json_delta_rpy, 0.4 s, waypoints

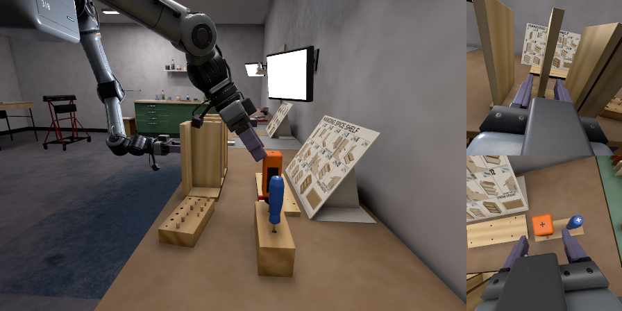R 633 -374 1091, 56 -12 -82, -21 -98 0, 70. L 457 31 997, 97 -24 0, -24 -97 -1, 45. Base. Camera 487 -873 1227, 16 95 -28, 99 -17 2

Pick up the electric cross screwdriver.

{"right": {"position": {"x": 14.3, "y": -3.8, "z": -22.6}, "rotation": {"roll": 0.1, "pitch": -0.5, "yaw": 0.0}}, "base": {"forward": 0.2, "left": 0.0, "turn_left": 0.0}}
